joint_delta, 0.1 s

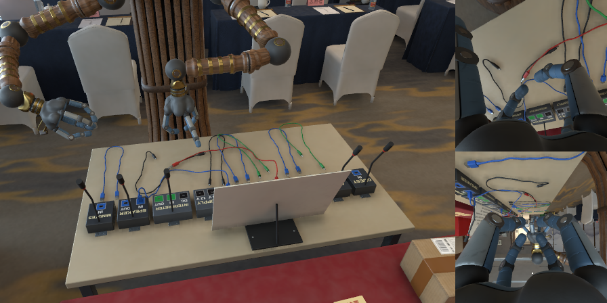R joints 90 74 -106 101 130 -70 -135, 527 -364 223, 1 84 -54, -67 41 62, 38, tips 0 -29 179, 29 0 179, 0 28 179, -28 0 179. L joints 29 70 -102 117 67 -88 23, 506 -6 141, 0 0 -100, -38 92 0, 24, tips 0 22 163, 140 0 163, 0 -22 163, -146 0 157. Torso joints 385. Base. Camera 1773 -47 965, -79 15 -60, 19 98 0

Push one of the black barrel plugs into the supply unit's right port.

R490476511463519465449501t500500500i500500500m500500500r500500500 L436492515465498501531501t500500500i506500494m500500500r500500500 B500500500
